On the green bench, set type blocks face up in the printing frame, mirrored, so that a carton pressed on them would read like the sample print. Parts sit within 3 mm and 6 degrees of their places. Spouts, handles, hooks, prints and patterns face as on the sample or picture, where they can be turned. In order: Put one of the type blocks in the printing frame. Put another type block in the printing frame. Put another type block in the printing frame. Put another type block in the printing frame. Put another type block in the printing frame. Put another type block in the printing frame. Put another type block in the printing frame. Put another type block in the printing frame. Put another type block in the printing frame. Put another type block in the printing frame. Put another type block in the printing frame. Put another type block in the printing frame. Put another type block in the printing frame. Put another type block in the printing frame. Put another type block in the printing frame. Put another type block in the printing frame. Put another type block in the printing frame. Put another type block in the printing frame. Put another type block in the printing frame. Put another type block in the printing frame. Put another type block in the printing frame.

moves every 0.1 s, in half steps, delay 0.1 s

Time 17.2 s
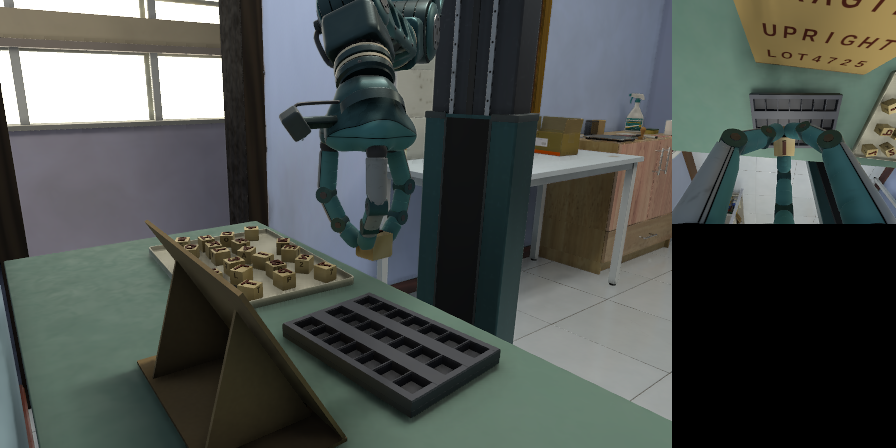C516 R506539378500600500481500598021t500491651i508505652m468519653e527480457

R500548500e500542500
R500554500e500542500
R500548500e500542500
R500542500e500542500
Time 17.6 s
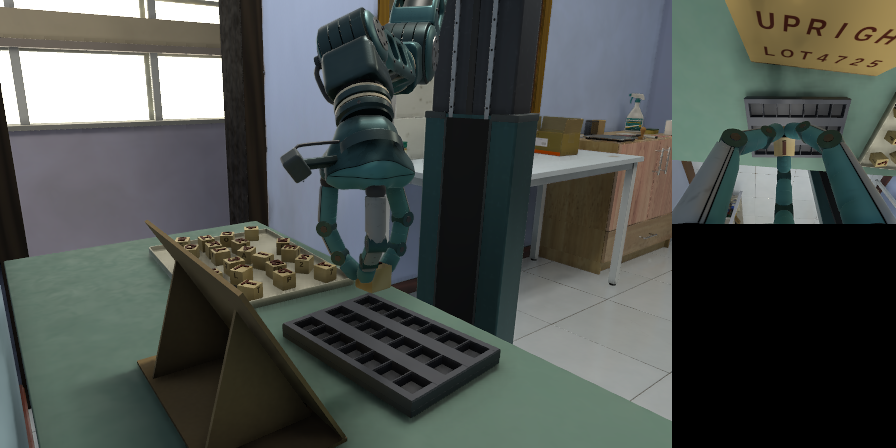C516 R506549378500600500481500598021t500491651i508505652m468519653e527488457

R500540500e500542500
R500542500e500542500
R500540500e500542500
R500540500e500542500
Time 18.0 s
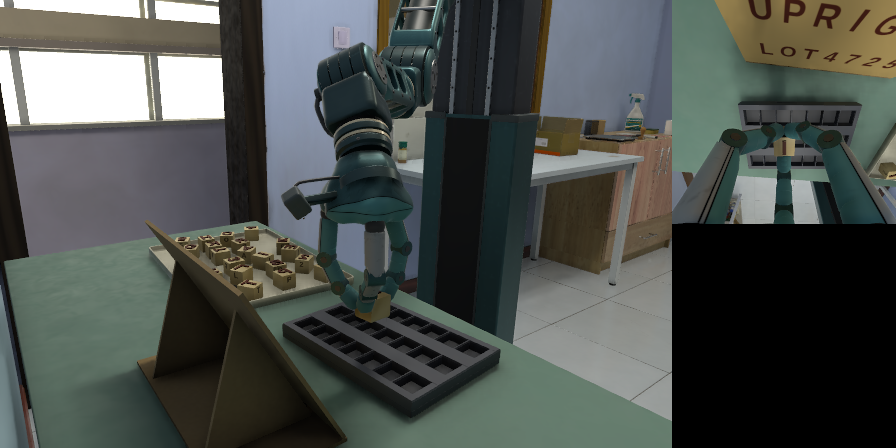C516 R506557378500600500481500598021t500491651i508505652m468519653e527496457

R500540500e500542500
R500534500e500542500
R500518500e500534500
hold
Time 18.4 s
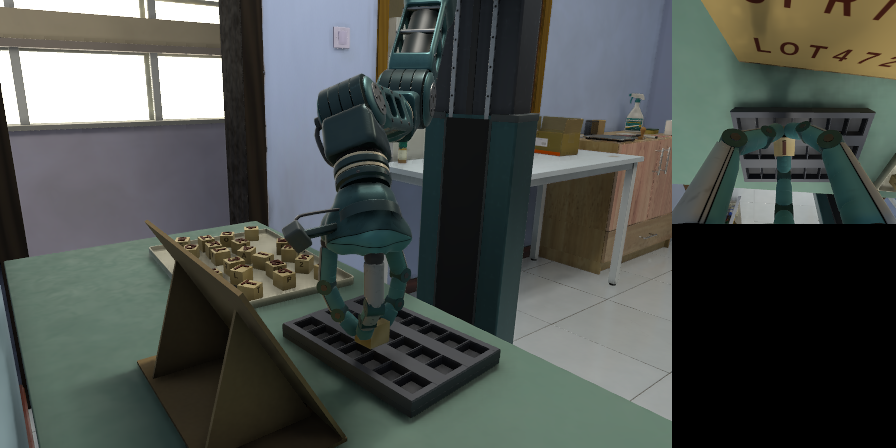C516 R507565378500600500481500598021t500491651i508505652m468519653e527505457

hold
hold
hold
R500502500
R500508500504502499500
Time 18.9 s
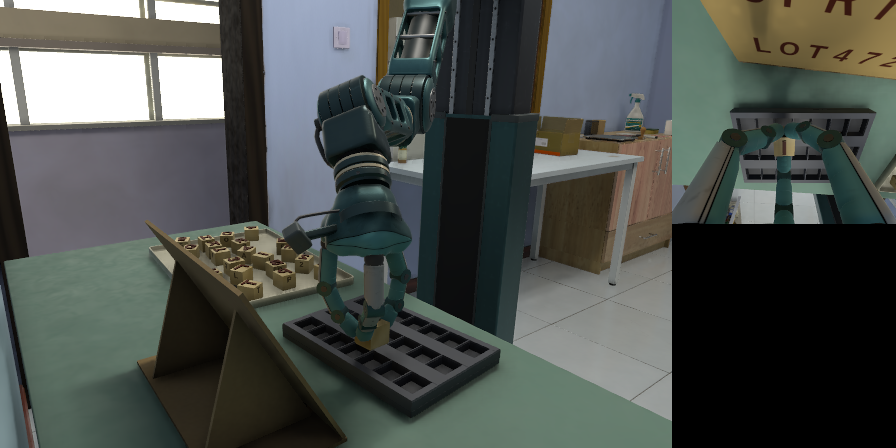C516 R507565378500600500481500598021t500491651i508505652m468519653e527507457

R500512502506502499500
R502518500506500499500
R502524500
R500524500
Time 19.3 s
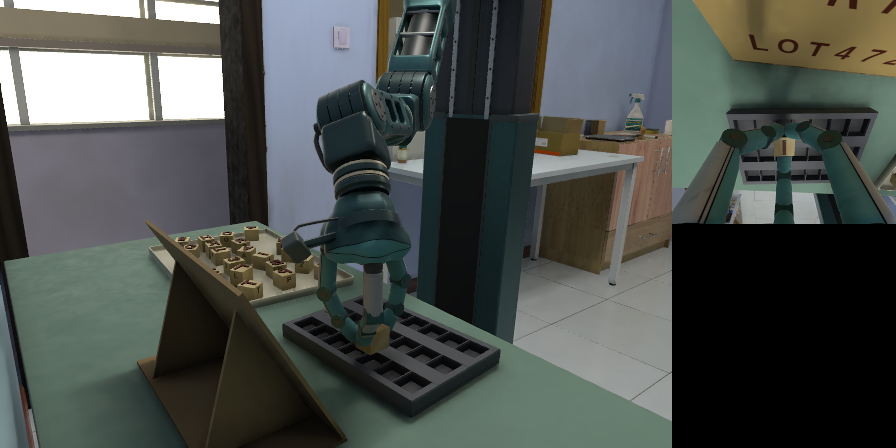C516 R507567378500600503482497598021t500491651i508505652m468519653e526506455

R500522502
R500518500
R500514500
R500510500500500502500
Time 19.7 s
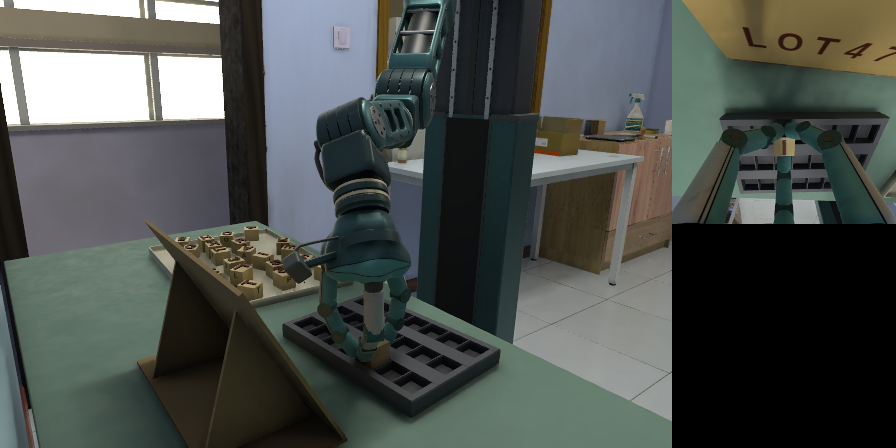C516 R507572378501600504481497598021t500491651i508505652m468519653e526505454

R500506500
hold
hold
hold
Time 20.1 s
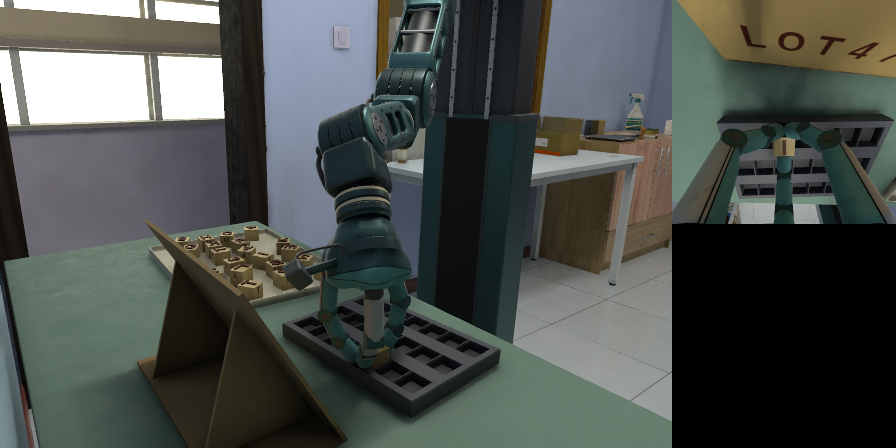C516 R507573378500600504481496598021t500491651i508505652m468519653e526505454

Rt500493500i506504500m494503500
Rt500490500m491505500
Rt500491499m490506500
Rt500496500i505503500m494504500
Rt500501501i502501500m501500500
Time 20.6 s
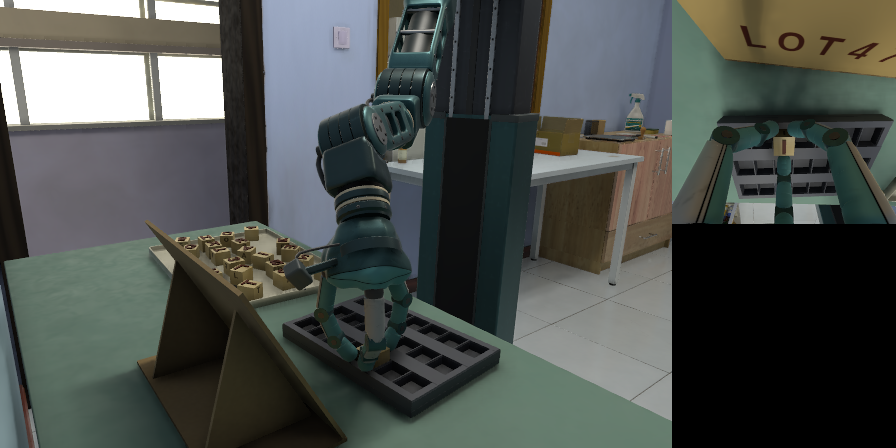C516 R507573378500600504481496598035t500482651i513507652m461523653e526505454

Rt500503501i500500501m504498499
Rt500502501i499499500
Rt500501501m503498500
hold
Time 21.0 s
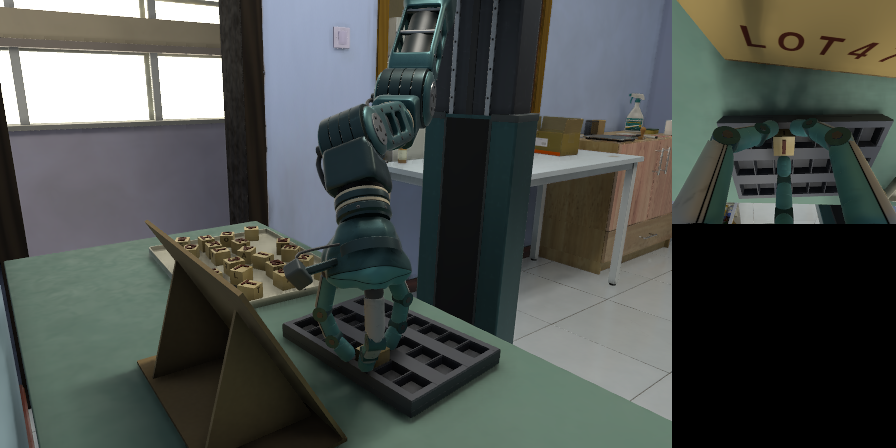C516 R507573378500600504481496598034t500484652i514508652m462522652e526505454

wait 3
R500496500
R500490500
R499480502
R493472506
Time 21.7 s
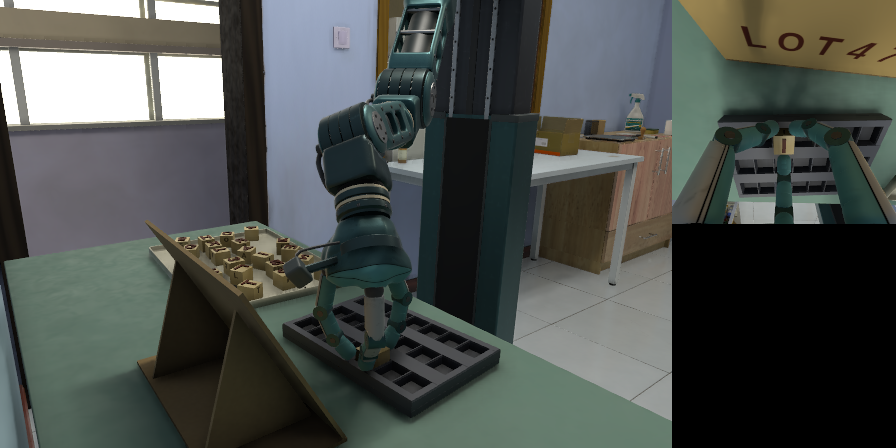C516 R507572378500600504481496598033t500484653i514508652m463521653e526505454

R480470519500498500500
R464474537500494500500
R439484562502490501500
R420494581503488503500
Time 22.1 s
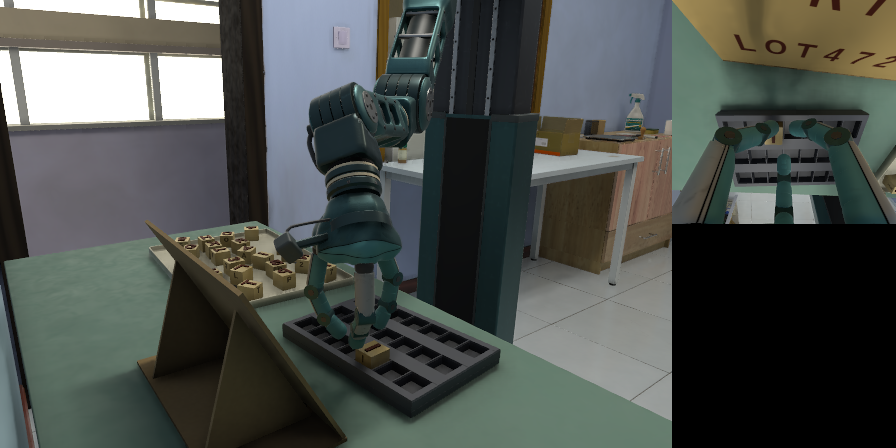C516 R503567382500600504480496598033t500484653i514508652m463521653e525508458

R409500594503488503500
R404502597503486503500
R400500598503484503500
R402500597503484503500
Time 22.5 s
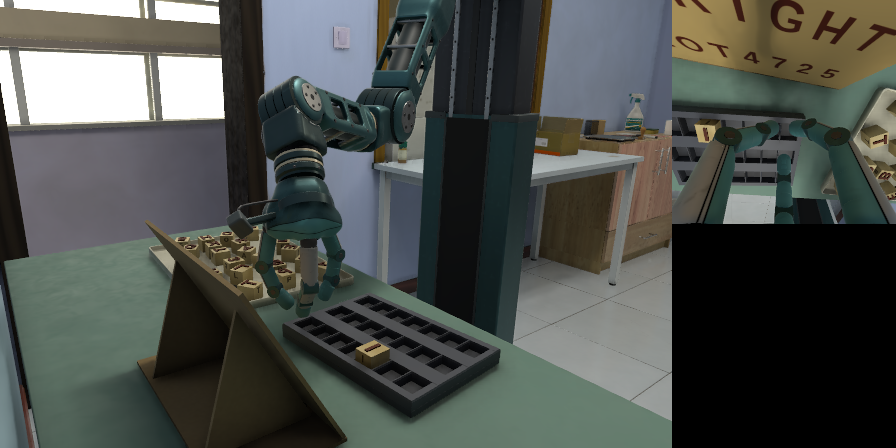C516 R485566399497600505471495596033t500484653i514508652m463521653e519513468

R402500599503486505500
R402502599503486505500
R402504599503486503500
R402506597503486503500
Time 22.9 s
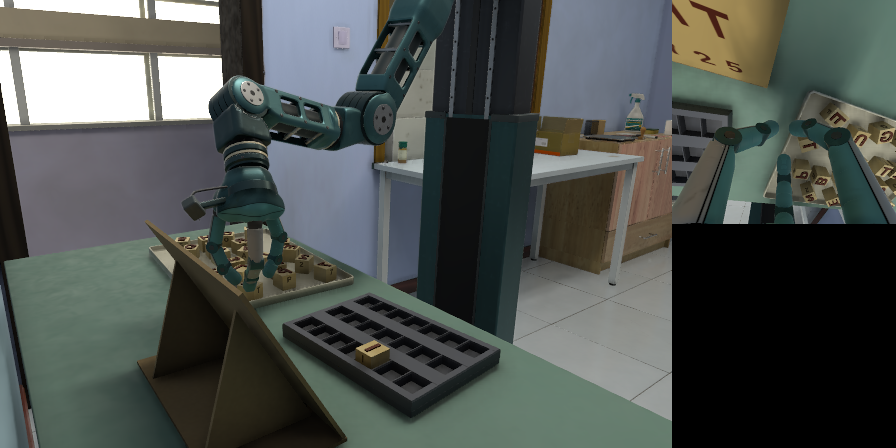C516 R465566420493600505461492592033t500484653i514508652m463521653e511514477

R404512597503486505500
R409516592503486505500
R422514578503488503500
R439510562502490501500
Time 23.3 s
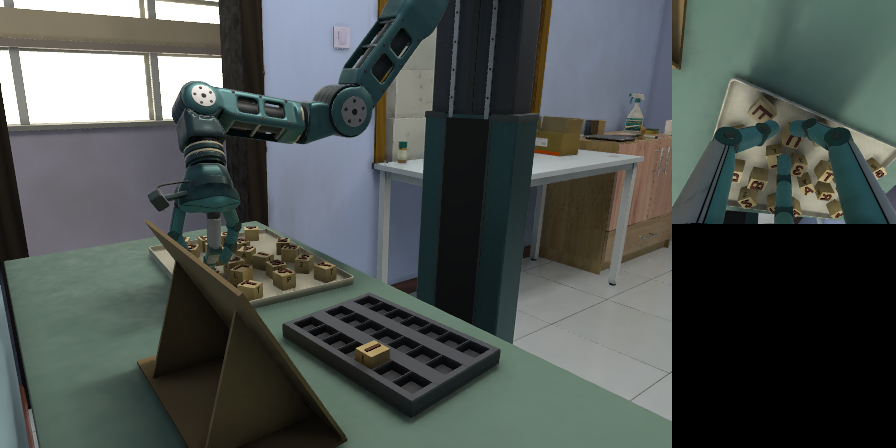C516 R445568439490599506452490587033t500484653i514508652m463521653e500510484

R462506538502494501500
R480502519
R493500506
hold
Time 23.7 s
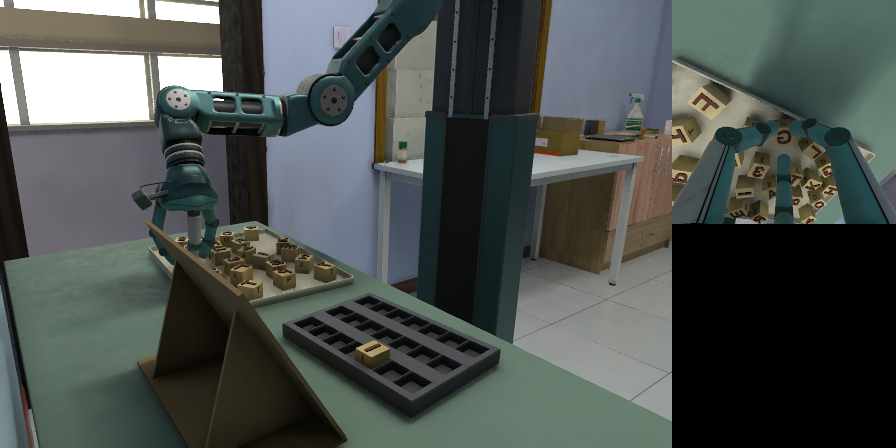C516 R436570449489599506448489585033t500484653i514508652m463521653e493506487

hold
R502506500
R501512498
R500520500500498500500
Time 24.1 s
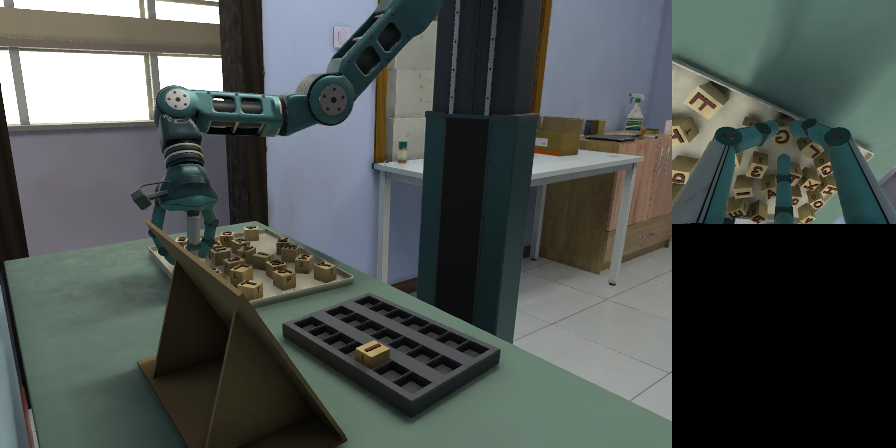C516 R436570449488599507448488585033t500484653i514508652m463521653e493506487

R500522500
R500518500
R500512498
hold
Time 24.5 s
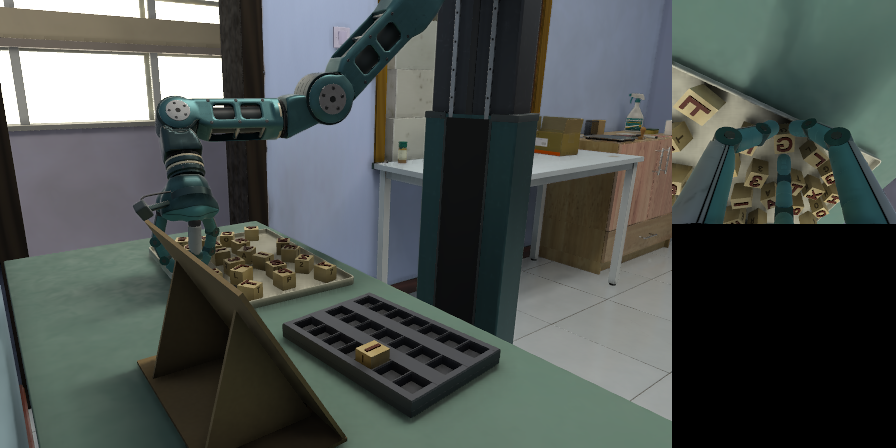C516 R436574449488599507448488584033t500484653i514508652m463521653e493506487

R500502500
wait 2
Rt500506500i495497501m506496500
hold
Ri496497500
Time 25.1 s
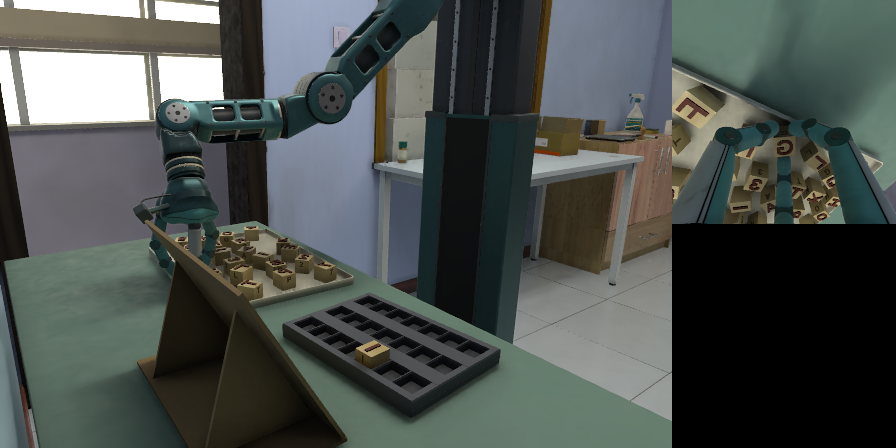C516 R436575449488599507448488584032t500485653i513508652m464521653e493505486

Rt500503499i497498499m505497499
Rt500504499i496498498m507496498
Ri495497497m510494497
Rt500505498m512493496
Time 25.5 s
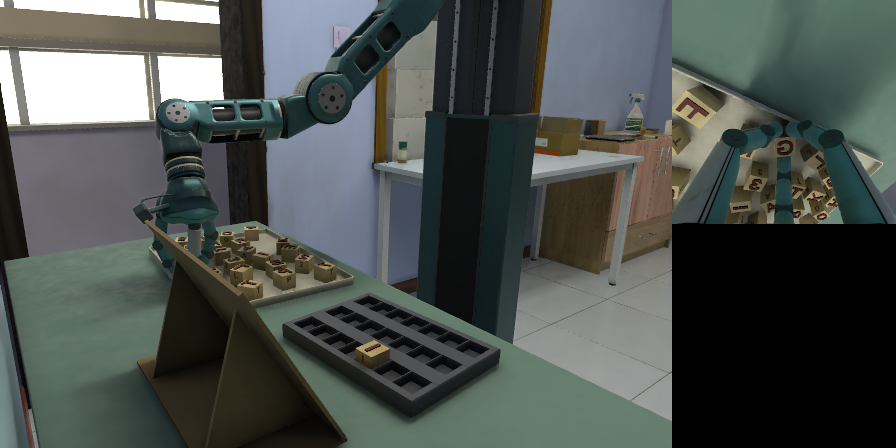C516 R436575449488599507448488584024t500489653i510506653m467519653e493505486

Ri495497497m514492496
hold
hold
R500494500
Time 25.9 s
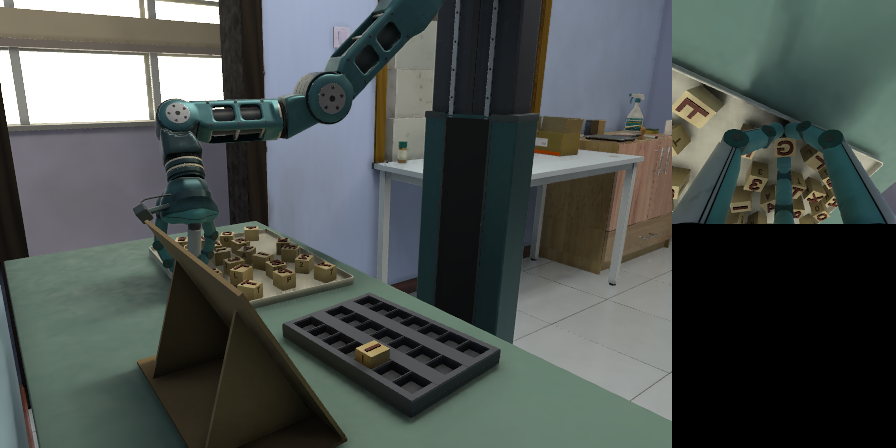C516 R436575449488599507448488584022t500490653i509505652m468519653e493505486

R500488500
R500476500
R502466500
R507456494500502500500
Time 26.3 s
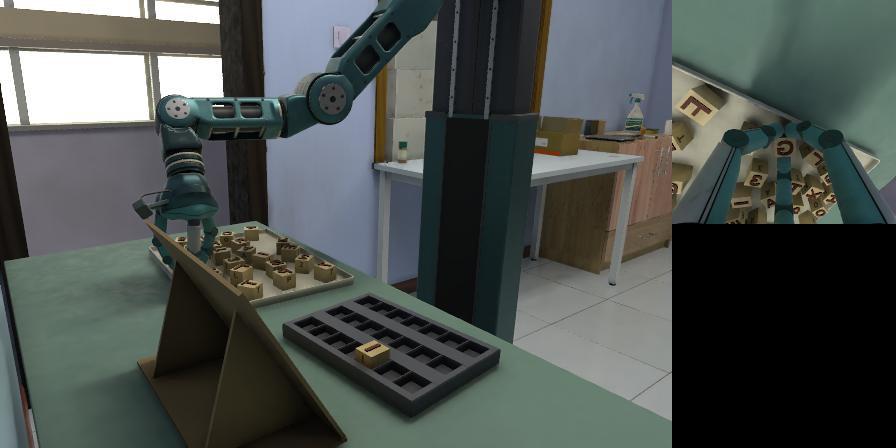C516 R436573449488599507448488584022t500490653i509505652m468519653e493506487

R515456486
R531464468500504500500
R550476449500508500500
R570490432500512500500
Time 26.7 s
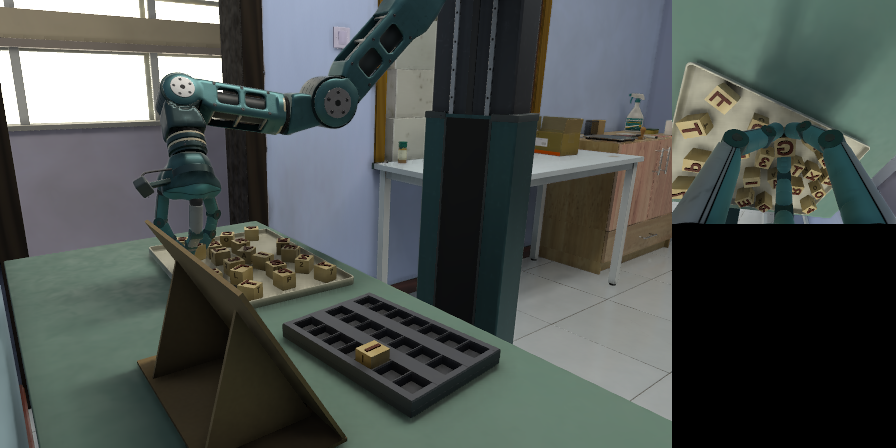C516 R439564446488599507449488585022t500490653i509505652m468519653e496508486

R580498421500512500500
R587500416500512500500
R586500414500514498500
R586500414500514498500
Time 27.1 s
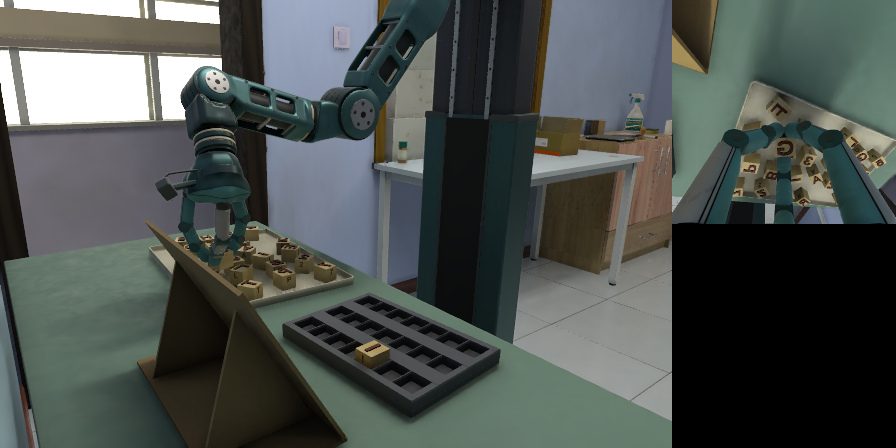C516 R454563431489599508456488589022t500490653i509505652m468519653e506513480

R586500414500514500500
R586500414498512500500
R586500414498514500500
R587500416500514498500
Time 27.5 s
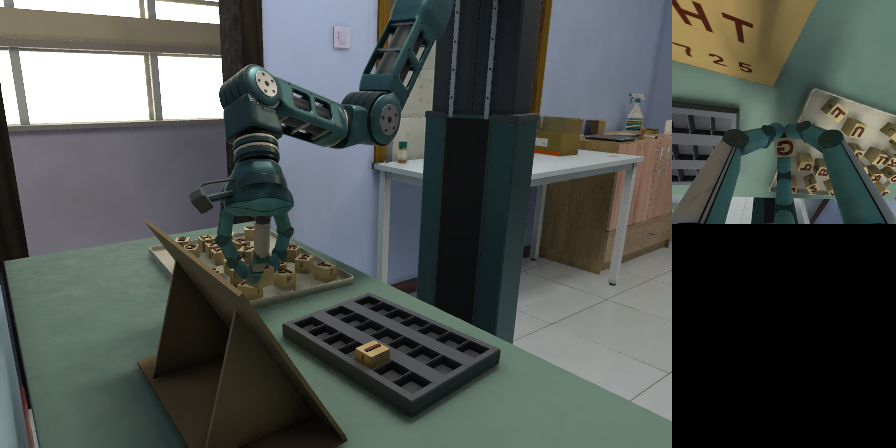C516 R472563413490599509465488593022t500490653i509505652m468519653e515514473

R585502416500514498500
R585506416498512500500
R581508419498512500500
R570508430498510500500
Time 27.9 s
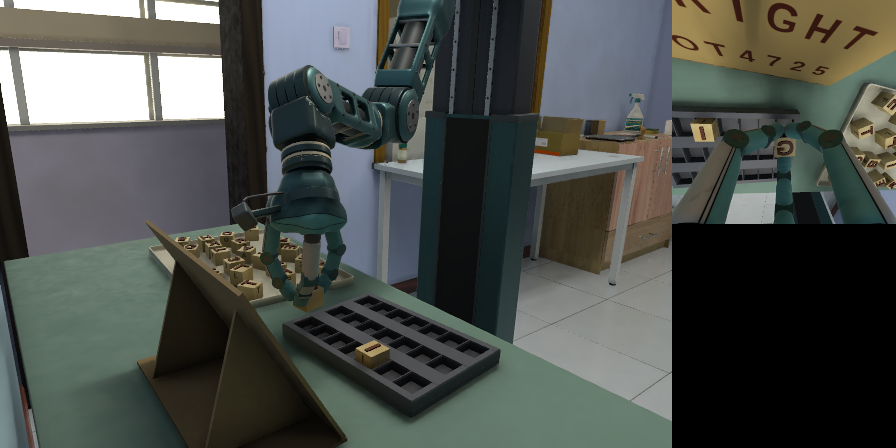C516 R490563395491599510474488596022t500490653i509505652m468519653e522511464

R553506446498508500500
R533504467500506500500
R517500484
hold
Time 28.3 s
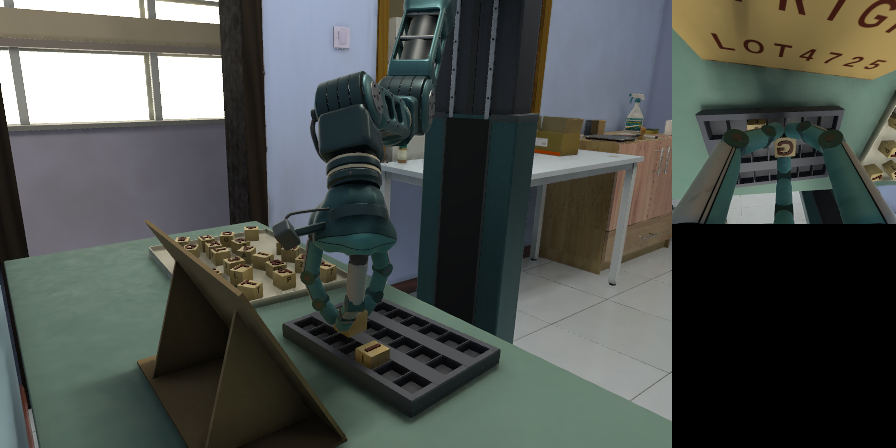C516 R502565384491599510481488597022t500490653i509505652m468519653e527507457

R500500500
hold
hold
R498506500498500499500
R498510500
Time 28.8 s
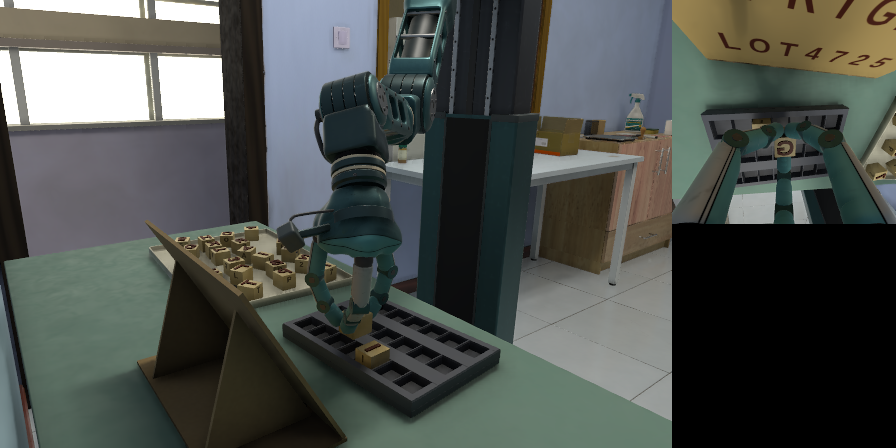C516 R502565383492599510481488597022t500490653i509505652m468519653e527507456

R499518502
R500520500
R500524500
R500520500
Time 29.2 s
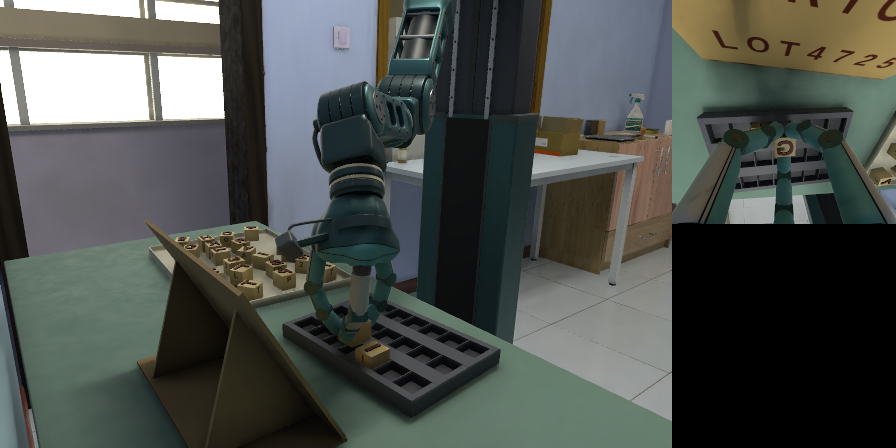C516 R502568383492599509481489598022t500490653i509505652m468519653e527507457

R500518500
R500514500
R500508500
R500504500498500500500
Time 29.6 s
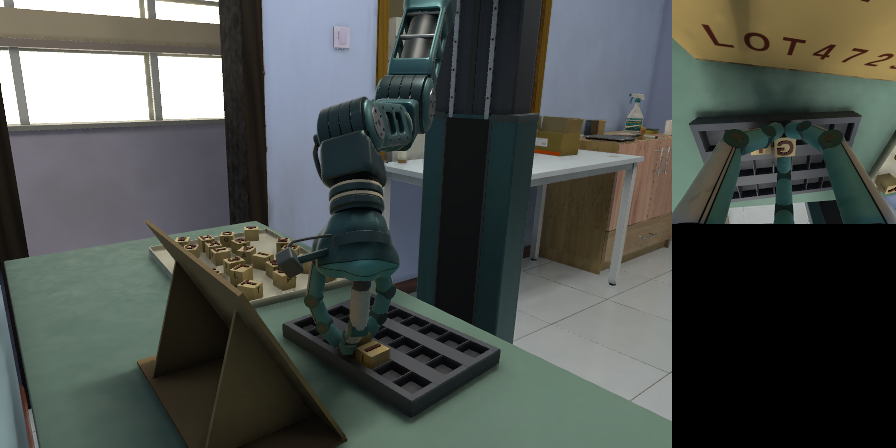C516 R502572383492599509481489598022t500490653i509505652m468519653e527507457

hold
hold
hold
Rt500490500i506504500m494503500
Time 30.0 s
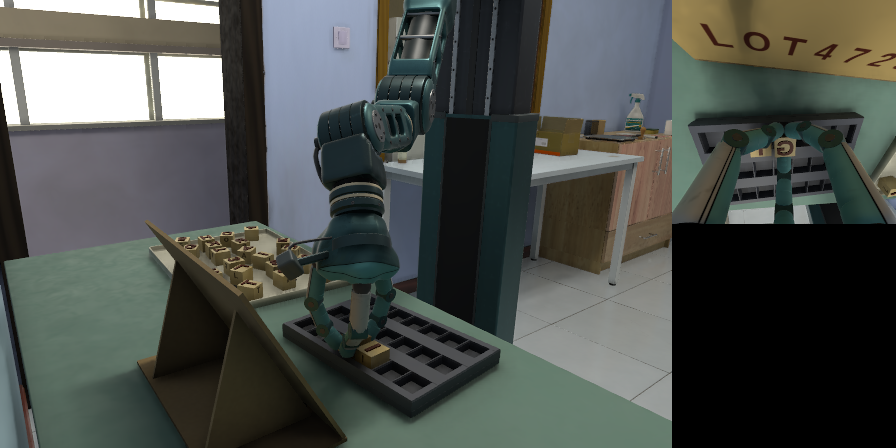C516 R502573383492599508481490598022t500490653i509505652m468519653e527508457

Rt500492499m491505500
Rt500492498m490506499
Rt500496499i505503500m494503500
Rt500500501i501501500m501500500
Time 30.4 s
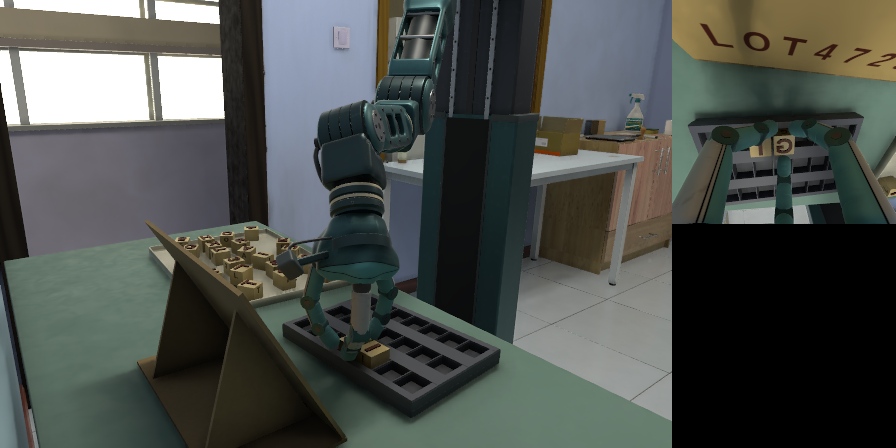C516 R502573383492599508481490598037t500482651i514508652m460523652e527508457

Rt500502501m504498500
Rt500503501i499499500
hold
hold
hold
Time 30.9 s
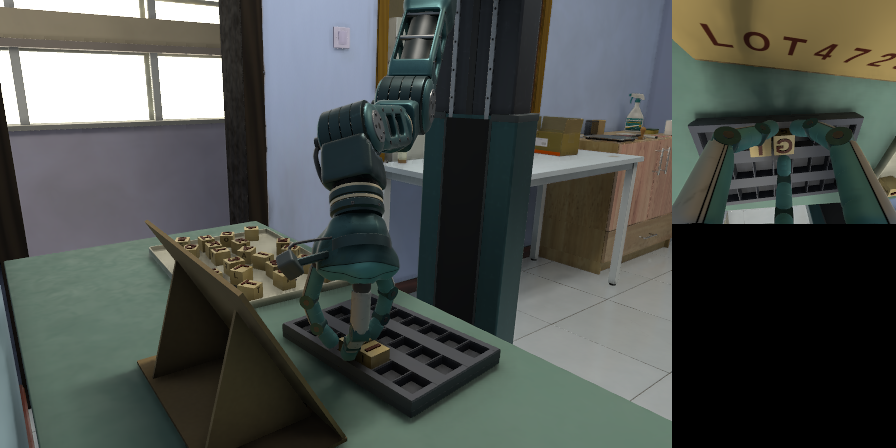C516 R502573383492599508481490598034t500484652i514508652m462522652e527508457

R500496500
R500492500
R499482502
R498474509500502500500
R492470529500510500500
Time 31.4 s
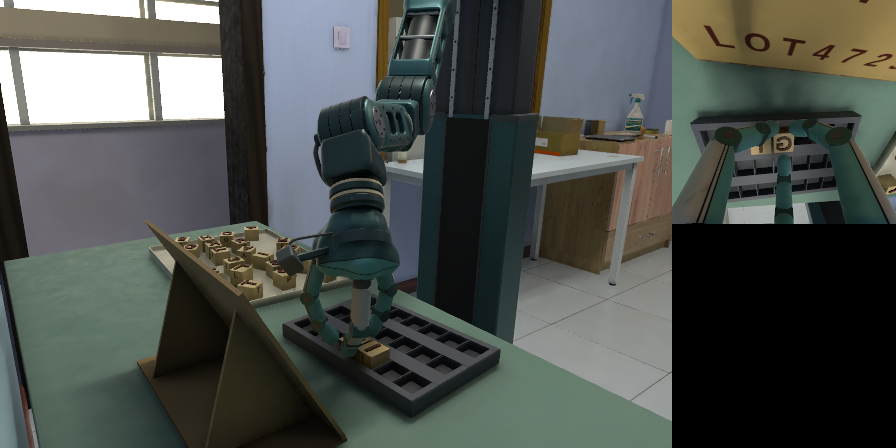C516 R502571383492599508481490598034t500484652i514508652m462522652e527508457

R488476552498518499500
R480486581496528499500
R472496607496536499500
R468500627496542499500
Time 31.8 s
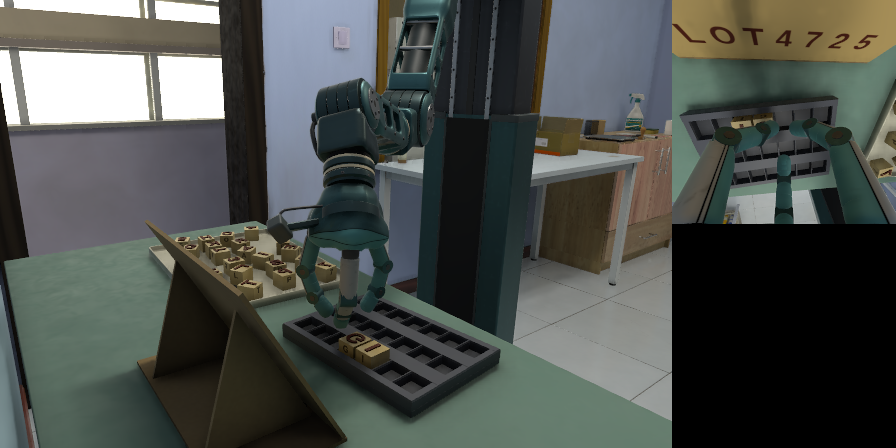C516 R500566393493600507492492599034t500484652i514508652m462522652e528515466

R466500633494546499500
R466500635494546499500
R466502635496546499500
R466504633498546499500
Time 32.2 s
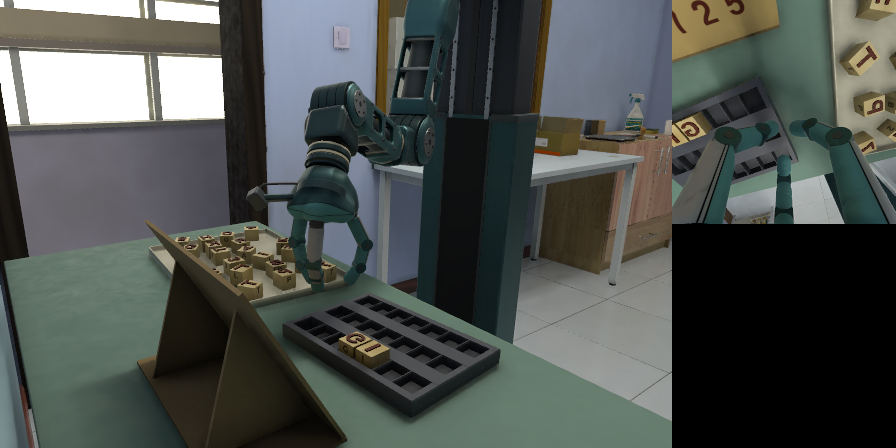C516 R493566419496600504523497597034t500484652i514508652m462522652e533526488

R466508635498546499500
R466514633498546499500
R468518627498542499500
R472518607498536499500
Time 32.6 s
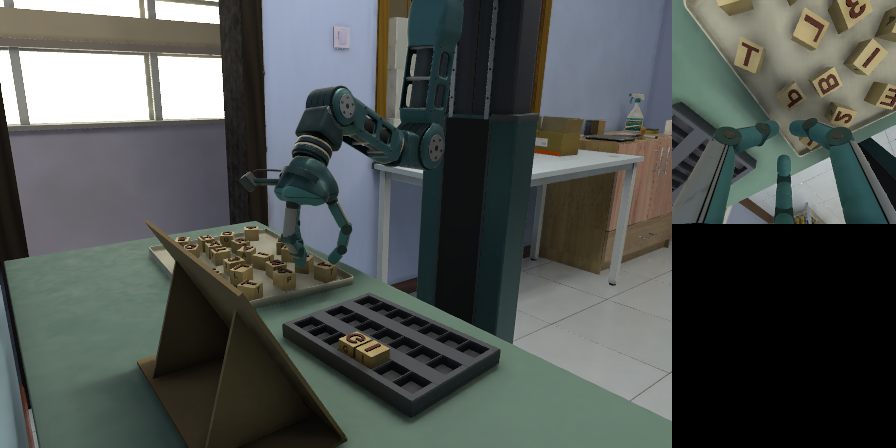C516 R486567447499600501553500585034t500484652i514508652m462522652e541529505

R477514584498528499500
R486508553500518500500
R492502527502510500500
hold
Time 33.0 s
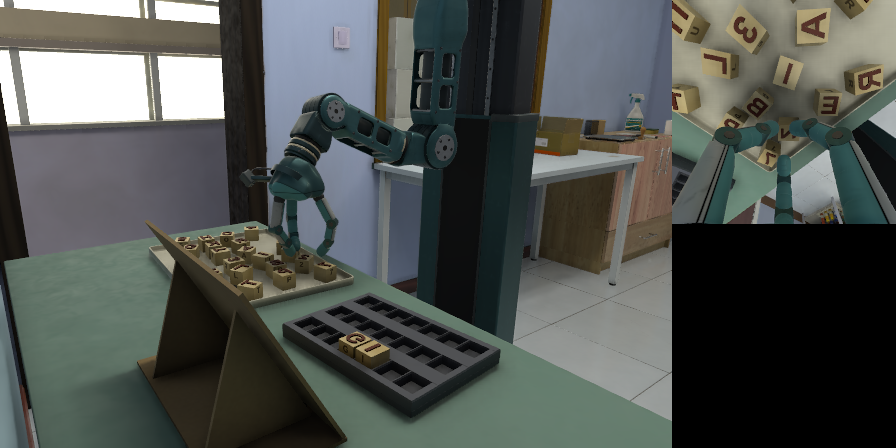C516 R482570465500600499569500572034t500484652i514508652m462522652e548530511

hold
hold
R500500500m504498500
hold
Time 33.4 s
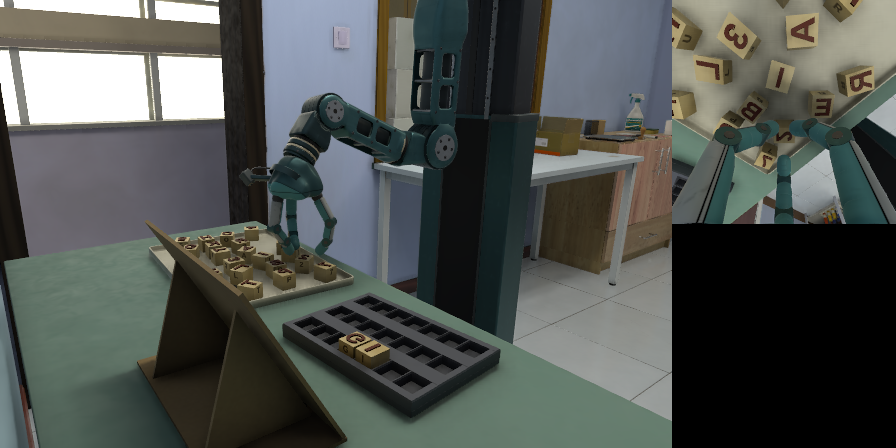C516 R481570466500600500571500571034t500484652i514508652m463522652e548530511

hold
hold
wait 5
R500506500
R498512500
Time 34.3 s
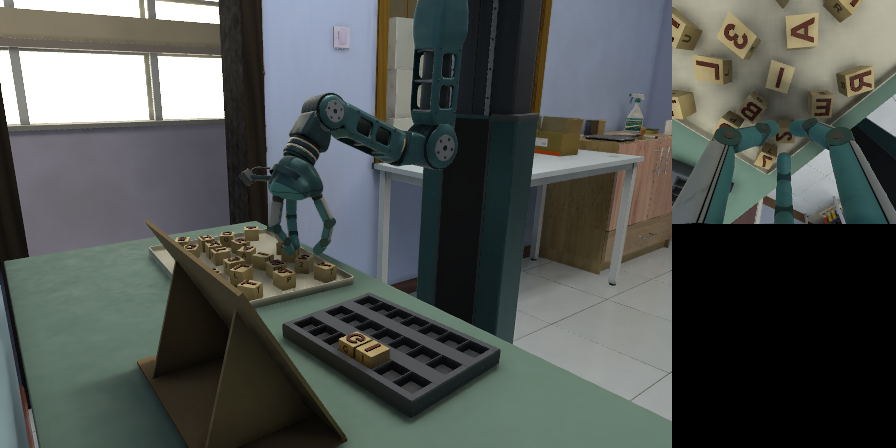C516 R481570466500600500571500571031t500484652i514508652m466520652e548530511

R500520500
R500522500
R500518500
R500512500
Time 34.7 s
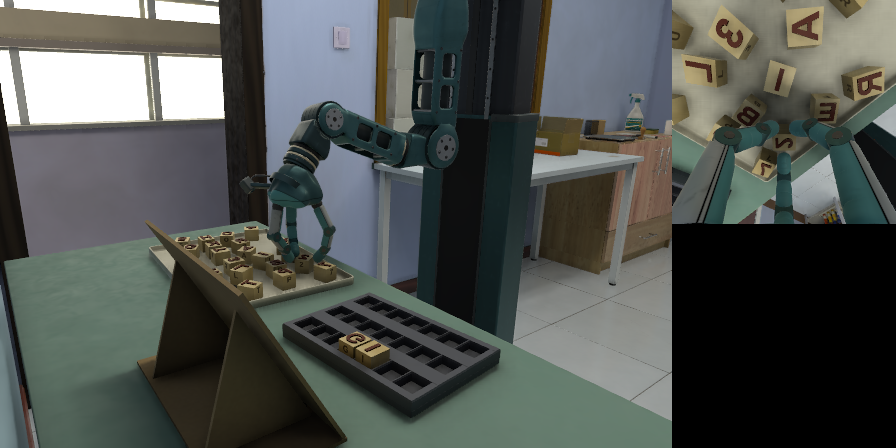C516 R481574466500600500571500571031t500484652i514508652m466520652e549530512

hold
hold
hold
Rt500506500i494497500m507496500
hold
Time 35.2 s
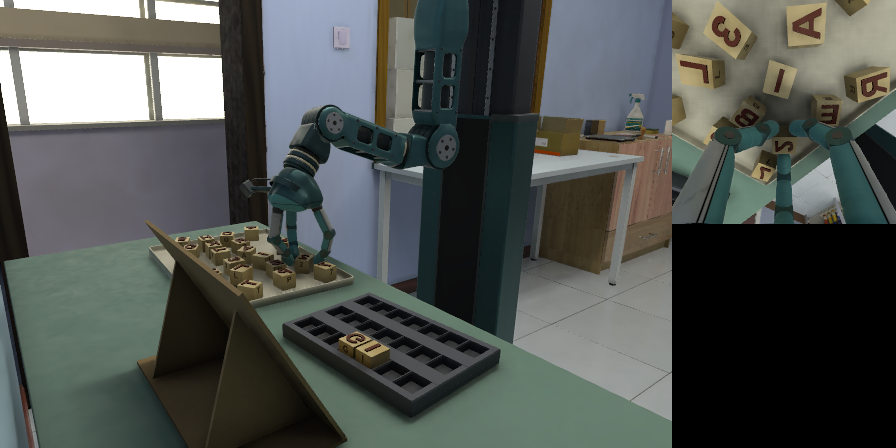C516 R481575466500600500571500571031t500484652i514508652m466520652e549530512

hold
Ri497498500m504497500
Rt500503499i497498500m507496499
Rt500504499i496498500m509495498
Rt500505499i495497499m511493497
Rm512493497
Rt500505498i495497497m513492496
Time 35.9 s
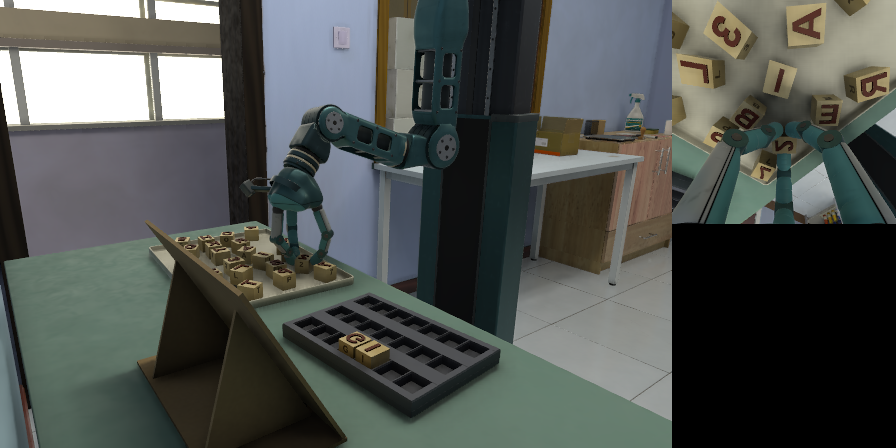C516 R481575466500600500571500571019t500490653i509505654m471517653e549530512

Ri495497496m514492495
hold
hold
R500496500
R500490500
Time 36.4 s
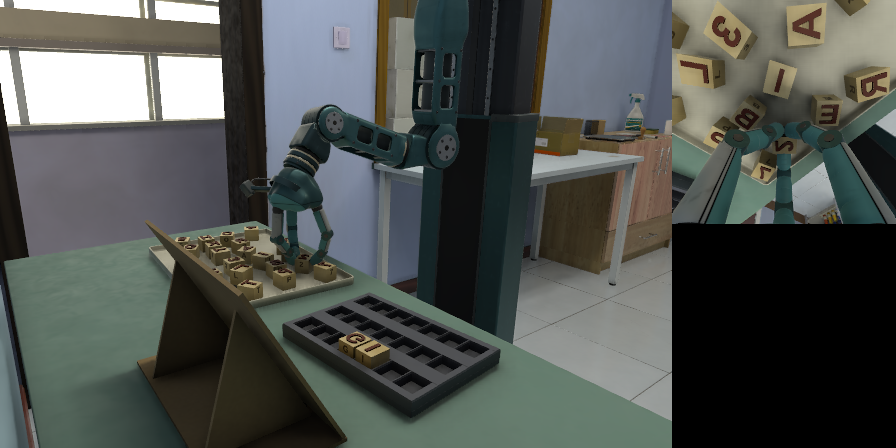C516 R481575466500600500571500571018t500491653i508505652m471517653e549530512

R500476500
R500464498500498500500
R503454493500494500500
R511454485500486500500
